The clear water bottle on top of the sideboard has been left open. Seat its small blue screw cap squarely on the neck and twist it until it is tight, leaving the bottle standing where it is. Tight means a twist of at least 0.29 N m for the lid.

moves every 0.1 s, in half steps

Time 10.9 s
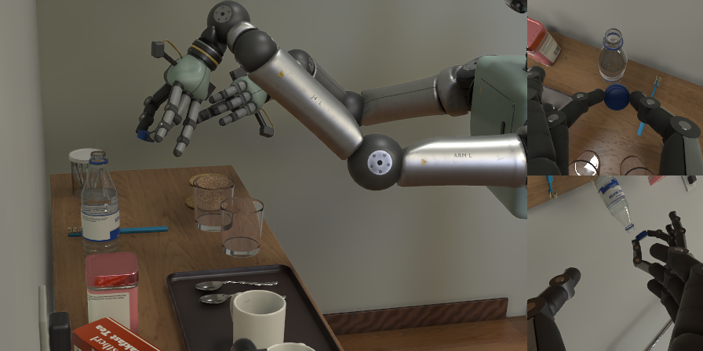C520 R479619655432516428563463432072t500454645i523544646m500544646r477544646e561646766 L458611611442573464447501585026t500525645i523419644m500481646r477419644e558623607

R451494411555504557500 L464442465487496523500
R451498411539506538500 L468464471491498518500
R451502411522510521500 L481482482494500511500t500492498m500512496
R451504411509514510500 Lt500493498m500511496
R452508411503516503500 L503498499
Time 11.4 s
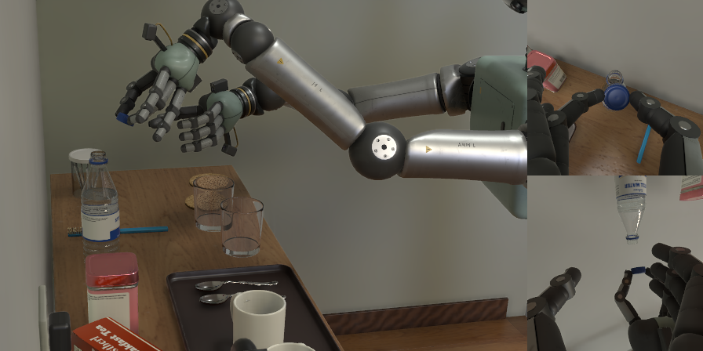C520 R464619631422516439562500421079t500451645i523548646m500548646r477548646e551639743 L452604605436564458446501584026t500525645i523420644m500481646r477420644e558617602

R452514411502514501500
R454522412500512500500
R457528415
R465538424
R470542437
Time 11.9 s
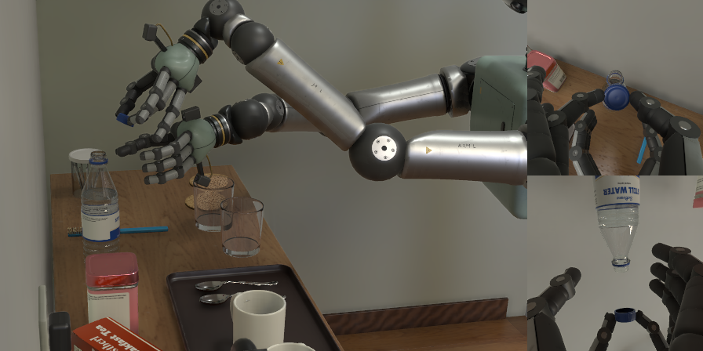C520 R452627609418516445556500417079t500451645i523548646m500548646r477548646e549635717 L452604605436564458446500584026t500525645i523420644m500481646r477420644e558617602

R481534459
R491522477500502500500
R499510491
hold
hold
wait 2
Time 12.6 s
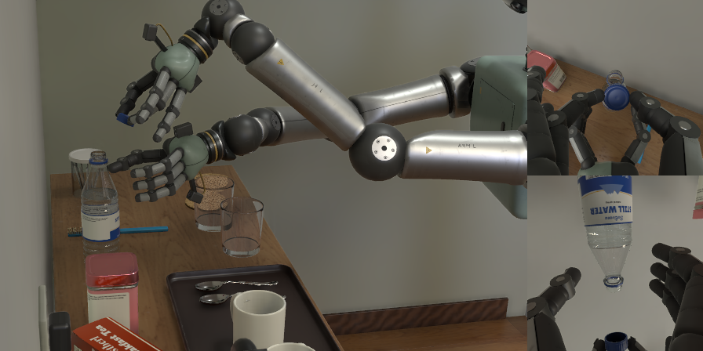C520 R450631604418516445555501417079t500451645i523548646m500548646r477548646e550635709 L452604605436564458446500584026t500525645i523420644m500481646r477420644e558617602

R503498503 L504498506
R505496504
hold
hold
hold
R496506499 L502498501
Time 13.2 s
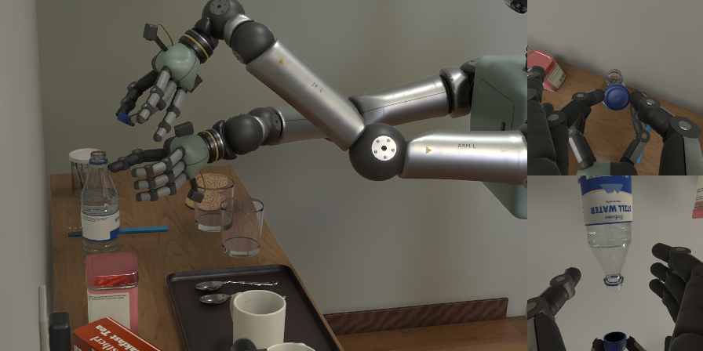C520 R450631604418516445555500417079t500451645i523548646m500548646r477548646e550635709 L452604606436564458446500584026t500525645i523420644m500481646r477420644e558617602

R491516495t500501500i500498500m500498500r500498500
R483530489501500498500t500504500i500495500m500495500r500495500 L502502501
R476542484 L501506498
R474544484501500498500i500495500m500495500r500495500 L501508496
R474538484501500498500i500495500m500495500r500495500 L501510498
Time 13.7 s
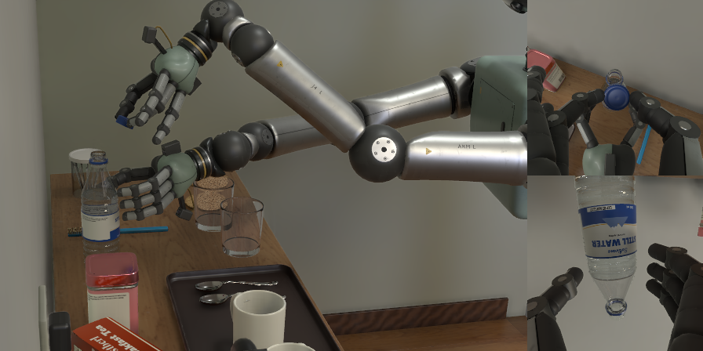C520 R444641601418517445556500417072t500454645i523543646m500543646r477543646e552635701 L451605605436564458446500584026t500525645i523420644m500481646r477420644e558618602

R478524485501500498500t500502500i500495500m500495500r500495500 L500510500
R485512490i500495500m500495500r500495500 L501510498
R491502495t500504499i500495500m500495500r500495500 L501508498
R498500499t500504500i500495500m500495500r500495500 L500508500
Rt500505500i500495500m500495500r500495500 L500508500
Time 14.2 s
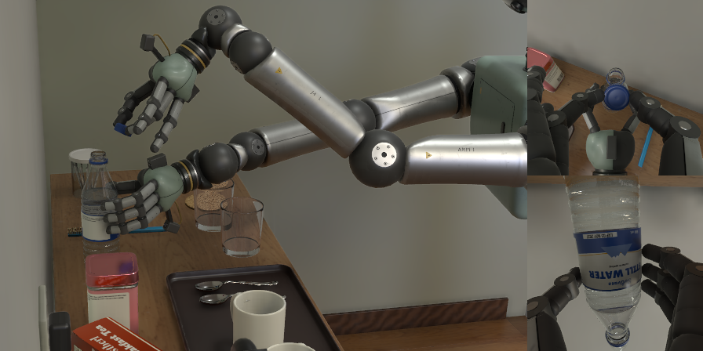C520 R440645598418518445556500417062t500457645i523537646m500537646r477537646e556630689 L451608604436564458446500584026t500525645i523420644m500481646r477420644e559620601

Rt500499500i500495500m500495500r500495500 L502506501
Rt500499500i500495500m500495500r500495500 L502502501
Rt500505500i500499500m500498500r500498500 L502500501
Rt500515498i500496499m500496499r500496499
Rt500524496i500492499m500493499r500493499
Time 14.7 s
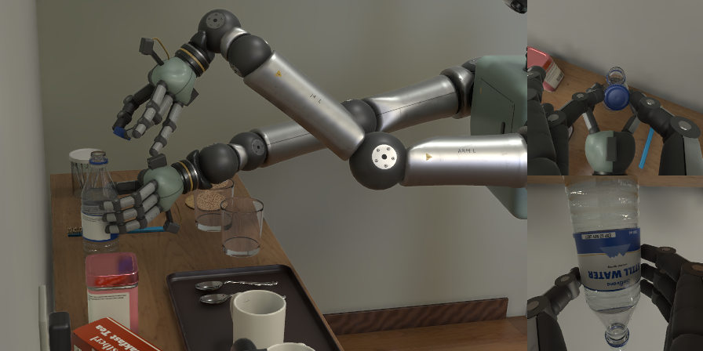C520 R440645597418518445556500417058t500458645i523533647m500533647r477533647e556630689 L450610604436564458446500584026t500525645i523420644m500481646r477420644e559620601

Rt500524495i500490498m500490498r500490498
Rt500523495i500487498m500487498r500487498 L504498501
Rt500522495r500486497
Ri500487497m500487497
hold
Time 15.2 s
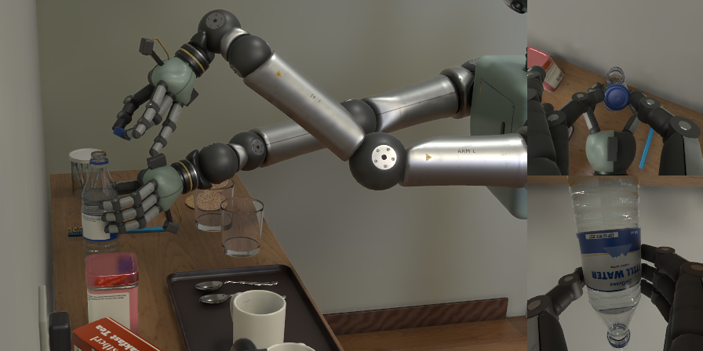C520 R439645598418518445556500417053t500462644i523532646m500532646r477532646e556630689 L450610604436564458446500584026t500525645i523420644m500481646r477420644e559621601

hold
hold
R505496504
R507496505
hold
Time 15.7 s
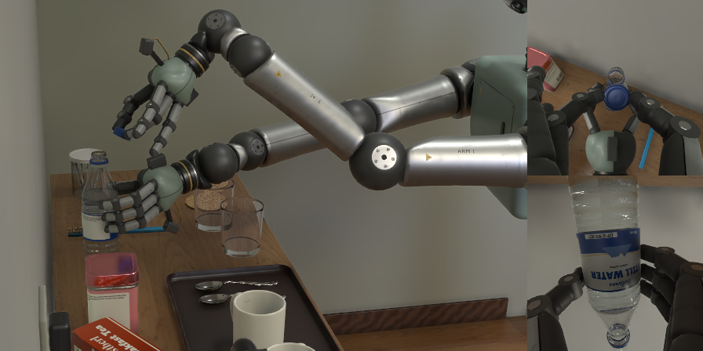C520 R440645598418518445556500417052t500462644i523531646m500532646r477532646e556630689 L450610604436564458446500584026t500525645i523420644m500481646r477420644e559621601

hold
hold
L491502495
L478506485
L468506477
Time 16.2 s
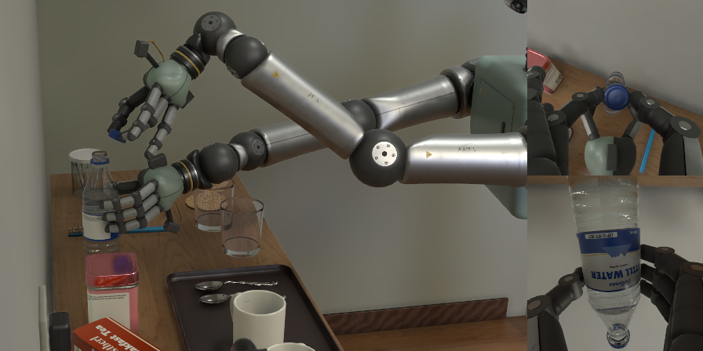C520 R440645598418518445555500417052t500462644i523531646m500532646r477532646e556631689 L448611602436564458446500584026t500525645i523420644m500481646r477420644e559619601

L468506477
L480508486t500492497m500512495
L491510495t500490497m500515494
L498510499t500493498i500501500m500511496r500501500
L502510501t500491498m500513496
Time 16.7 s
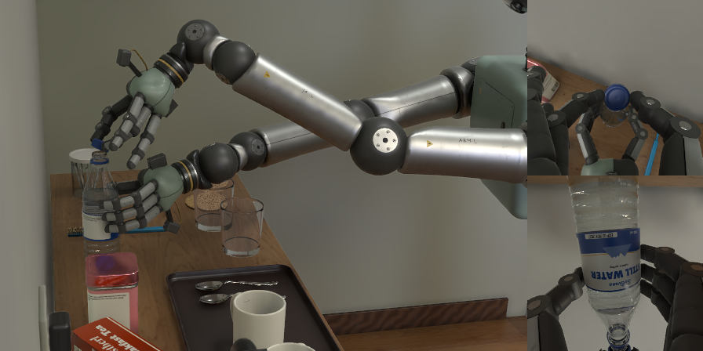C520 R440645598418518445556500417052t500462644i523531646m500531646r477532646e556631689 L442614598436564458446500584026t500525645i523420645m500481646r477420645e559614602

L500508500t500491497m500513495
L499508497i500502500r500502501
L499510497
L500512500
L504508501t500490497m500514495r500501500
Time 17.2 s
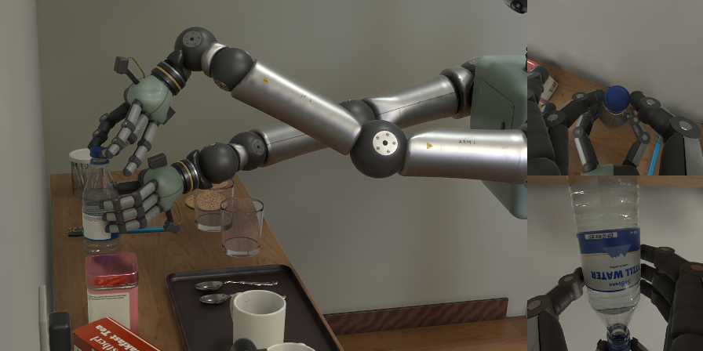C520 R440645598418518445556500417052t500462644i523531646m500531646r477532646e556631689 L441617597436564458446500584026t500525644i523423645m500481646r477422645e559616602

L504506501t500488497m500517494
R505496504 Lt500485495m500522491
Lt500483494m500525489
Lt500481493m500528487
Lt500479492m500531485
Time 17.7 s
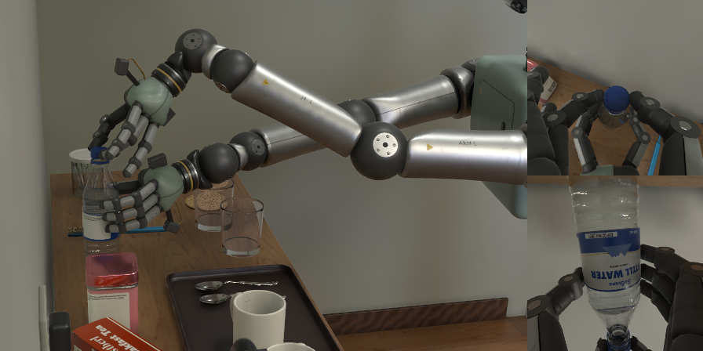C520 R440645598418518445556500417052t500462644i523531646m500531646r477532646e556631689 L441617597435564458446500584025t500524644i523423645m500481646r477423645e559616601

L504502501500502500500t500478491m500533483
L504502501500510500500
R505496504 L504504500501518498500m500532484
L505504498501534498500
L506502496500548500500
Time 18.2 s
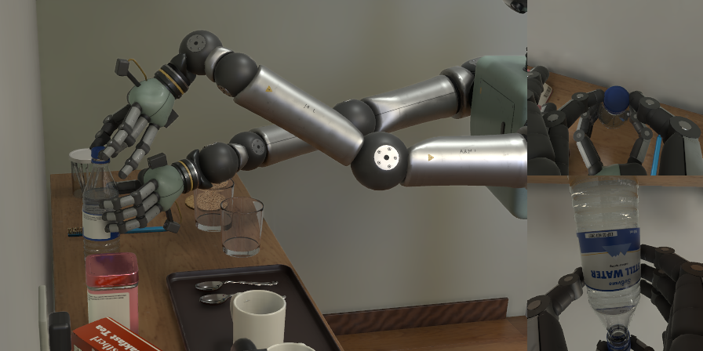C520 R440645598418518445555500417052t500462644i523531646m500531646r477531646e556631689 L441617598430564469459500591025t500524644i523423645m500482646r477423645e559621598

L505502493500554500500
L503502493500556500500e504504478
L502504494500558500500e503486480
L503502493501556498500
L502502494501552498500
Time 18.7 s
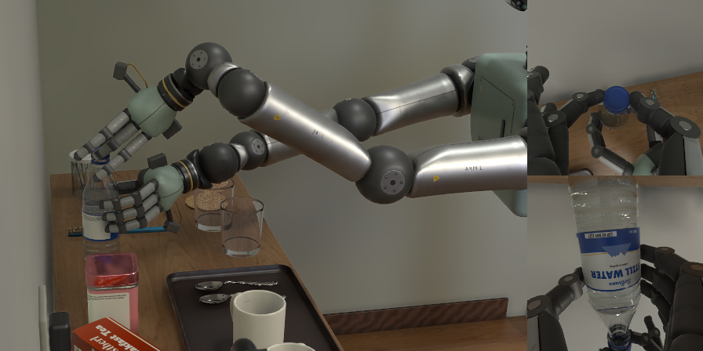C520 R440645597418518445556500417052t500462644i523531646m500532646r477532646e556630689 L441617596424564507509500600025t500524644i523423645m500482646r477423645e560622592

L503502497501544498500t500484494m500525489
L504502500500530500500t500494498m500509497
L506502502500516500500t500501500m500500501
L506502502500508500500m500499500
L506502502500502500500
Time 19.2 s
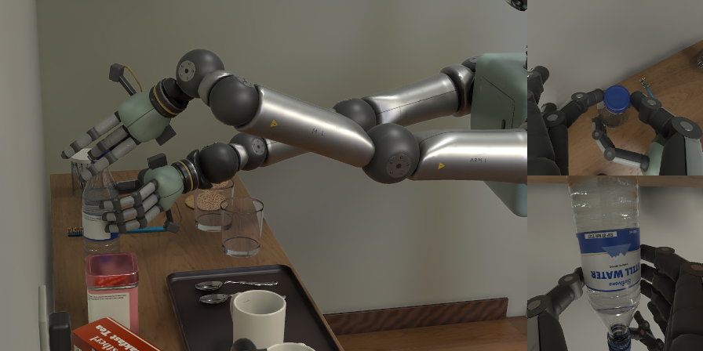C520 R440645598418518446555500417052t500462644i523531646m500532646r477532646e556630689 L441618596428564525533500594028t500526644i523423645m500480646r477423645e561613588

L504500501500494500500t500500499m500499500
L505498504500484500500t500502500i500497499m500497500r500497499
L507498505501468503500t500506500i500490495m500491500r500489495
L505498508500452506500t500507500i500486493r500486492
L505498510499442508500t500508500i500483490r500486492
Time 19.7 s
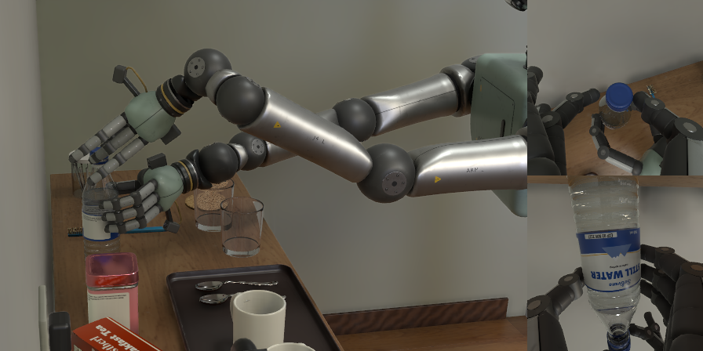C520 R439645598418519446555500417052t500462644i523531646m500531646r477532646e556630689 L441618596422563508510500599039t500531644i523415641m500473646r477414641e560624592

L505496515499438508500t500503500i500485490r500487491
L503496514497438507500t500500501i500489492r500488491
L502498511497438507500t500497501i500493494
L501498509497438507500r500495495
L501498509495440507500i500498498
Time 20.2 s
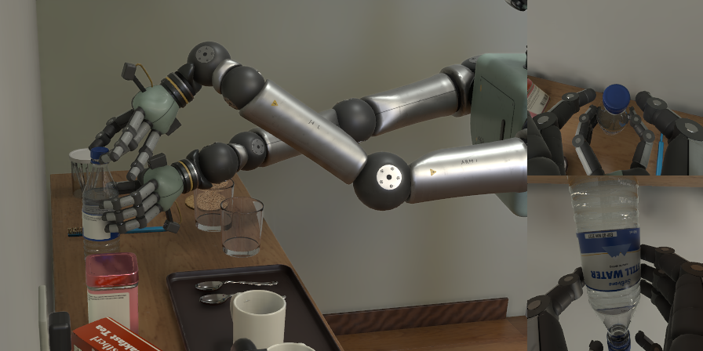C520 R440645598418518445555500417052t500462644i523531646m500531646r477532646e556630689 L441618598427557462453500588044t500532645i523399630m500471646r477399631e560626596

L500496506496448505500r500498499
L502496505497462503500
L505496504497480503500
L506496502
L504498500
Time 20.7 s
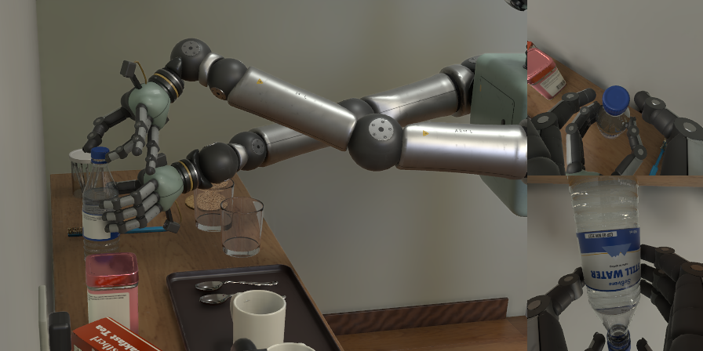C520 R440645598418518445556500417052t500462644i523531646m500531646r477532646e556630689 L441618598440554441429500571043t500531645i523398629m500471646r477397629e558614607

hold
Lt500498500m500501501
Lt500495500m500505501
L505498504t500495500m500504500
Lt500495500m500506500
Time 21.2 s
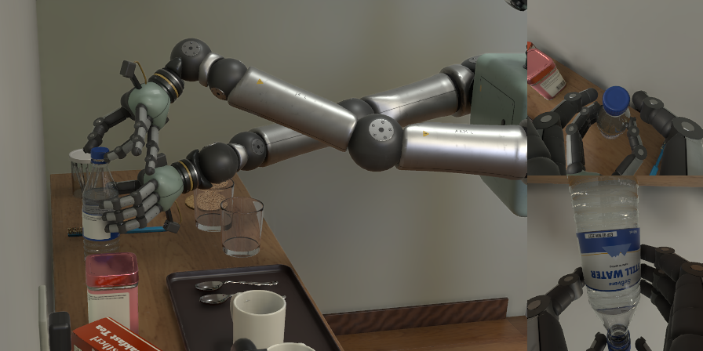C520 R440645598418518445556500417052t500462644i523531646m500531646r477532646e556630689 L441618598440554441430500571037t500528645i523398629m500474647r477397629e558614607

L507498505t500495500m500506500
Lt500495500
Lt500491497i500501501m500512496r500502502
L504498501500504500500t500482494i500505504m500526489r500505505
L506498502500512500500t500478491i500506505m500531485r500506505
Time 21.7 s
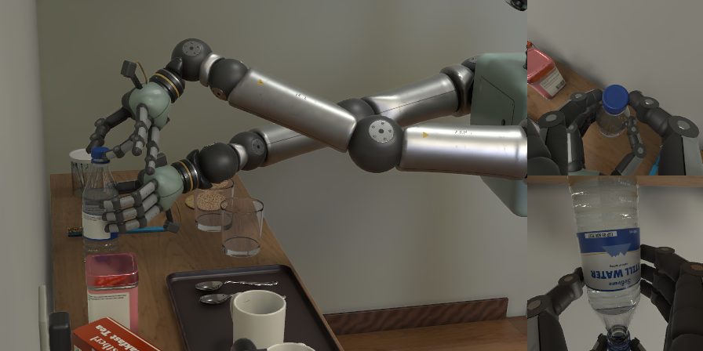C520 R440645598418518445555500417052t500462644i523531646m500531646r477531646e556630689 L441618598440554442430500572026t500523645i523399630m500480646r477399631e558615606

L506500500500526500500t500481492i500506505m500528487r500506505
L508500497501540498500t500481493i500506505r500506505
L507498494501550498500t500482493i500507505m500527488r500506505
L507498494500554500500i500507505m500526489r500507505
L505498493499556502500t500483494i500507504
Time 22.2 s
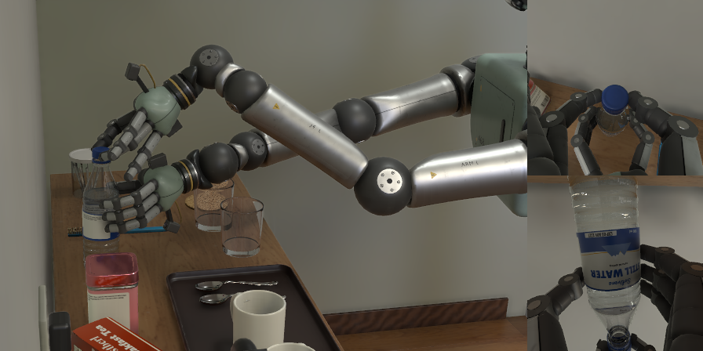C520 R440645598418518445556500417052t500462644i523531646m500531646r477531646e556630689 L441618598423555468462500592024t500522644i523409638m500480646r477408638e561631593

L504498495502558501500i500507504e510536491
L504498495502558501500i500507504r500503502
L502498494500556500500i500507504r500503502
L500498494500556500500i500507504m500525490
L501498496501554498500
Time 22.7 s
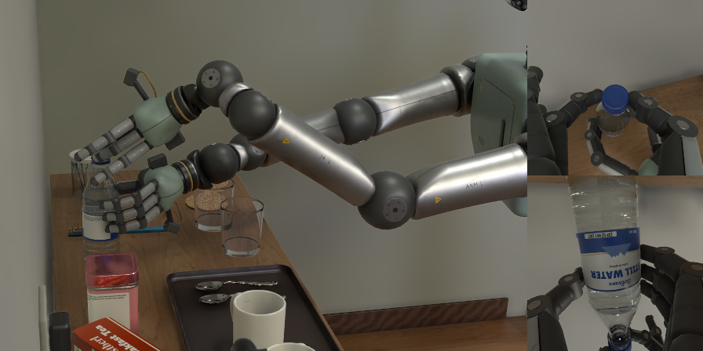C520 R440645597418518445556500417052t500462644i523531646m500532646r477532646e556630689 L441618596417554512514501599025t500522645i523418644m500480646r477413641e562634592

L503498499501546498500t500484494m500522491
L502498501500532500500t500488496m500517494
L504498501500518500500t500496499i500499499m500506498
Lt500501500m500500501
Lm500499500
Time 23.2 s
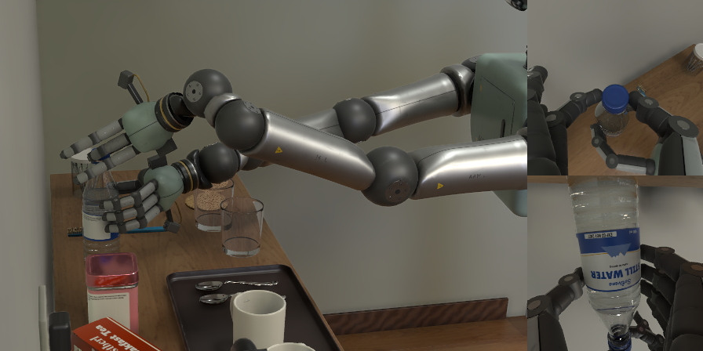C520 R440645598418519446555500417052t500462644i523531646m500532646r477532646e556630689 L441618596423554533540501592027t500524645i523421645m500479646r477413642e561623588

Lt500501500
L504498501501494498500i500499500m500499499
L503498503500484500500t500502500m500497500
L504498506500468500500t500506500i500492496m500493500r500495496
L505498508500452500500t500508499i500486492r500492494e506562517
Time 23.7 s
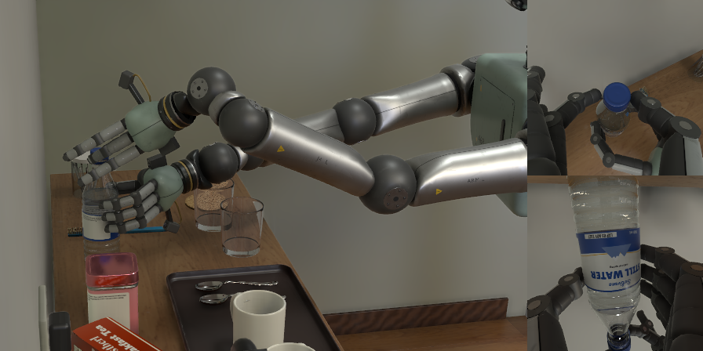C520 R439645598418519446555500417052t500462644i523531646m500532646r477532646e556630689 L441619596420555523528500596033t500527645i523418644m500476646r477413641e561629591

L506494513499442502500t500507499i500486492r500488491e507552509
L505494515499440502500t500503500i500488492r500488491
L503498514500438500500t500500501i500491493m500499500
L502498511498436499500t500499500i500493494r500495496
L500496511497436501500i500496496
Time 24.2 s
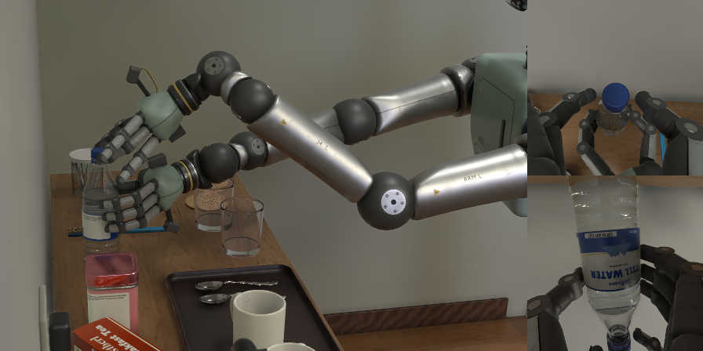C520 R440645598418518445555500417052t500462644i523531646m500531646r477532646e556630689 L441618598420555476471500596043t500532645i523401632m500471646r477399631e562634593

L498498510499438502500t500499500i500497497r500499499
L499498508500444500500i500496497
L500494504498454499500i500496496
L503494503497470501500r500498498
L506496502499486502500
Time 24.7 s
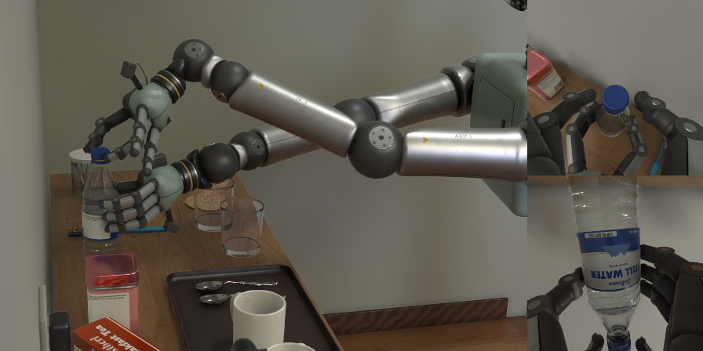C520 R440645598418518445556500417052t500462644i523531646m500531646r477531646e556630689 L441618598439554442431500572042t500531645i523398630m500471646r477399631e558616606

L506498500500496500500
L504498501
hold
hold
hold
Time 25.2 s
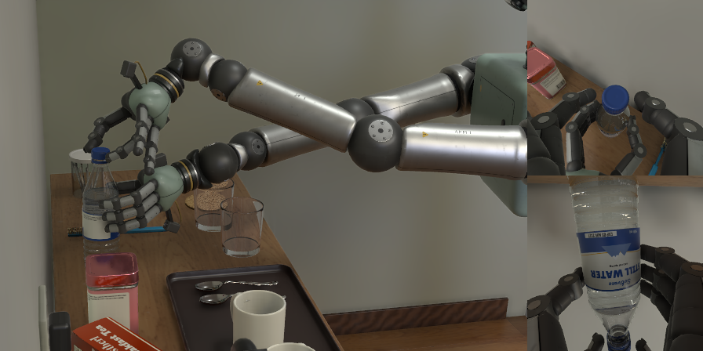C520 R440645598418518445556500417052t500462644i523531646m500531646r477531646e556630689 L441618598440554441430500571042t500531645i523397629m500471646r477399631e558615607

hold
Lt500496500m500503500r500498498
Lt500495500m500505500
Lt500495500
Lt500495500m500504500
